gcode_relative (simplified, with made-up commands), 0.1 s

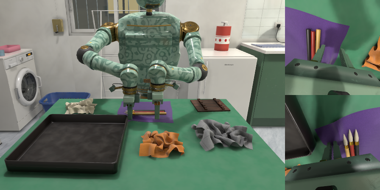R 529 -69 14, 0 -1 -100, -100 -2 0, 8. L 528 57 30, 0 0 -100, 100 3 0, 48. Base. Camera 1461 57 479, -93 -7 -36, -7 100 -1

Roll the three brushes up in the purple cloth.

T1 G91 G1 X0.0 Y0.0 Z0.0 A0.0 B0.0 C0.0 S4.5
T2 G91 G1 X-0.2 Y0.0 Z-3.6 A0.0 B0.0 C0.0 S44.8
